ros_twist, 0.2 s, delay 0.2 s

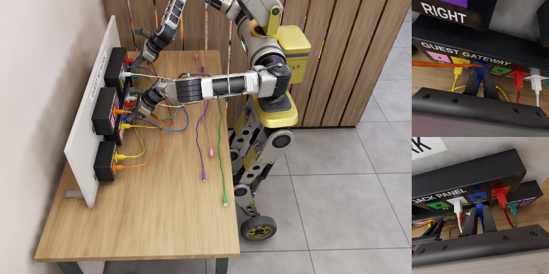R 549 -159 187, 70 -7 -71, -10 -100 0, 14. L 585 28 59, 71 -7 -70, -10 -100 0, 14. Base. Camera 404 1137 1039, -9 -69 -72, -99 13 0

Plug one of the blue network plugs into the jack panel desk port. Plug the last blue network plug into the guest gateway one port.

right_twist: {linear: {x: 0.036, y: -0.008, z: 0.000}, angular: {x: 0.04, y: -0.02, z: 0.00}}
right_gripper: {position: 0.000}
left_twist: {linear: {x: 0.020, y: -0.001, z: 0.000}, angular: {x: 0.00, y: 0.00, z: 0.00}}
left_gripper: {position: 0.000}
cmd_vel: {linear: {x: -0.002, y: 0.000}, angular: {z: 0.00}}
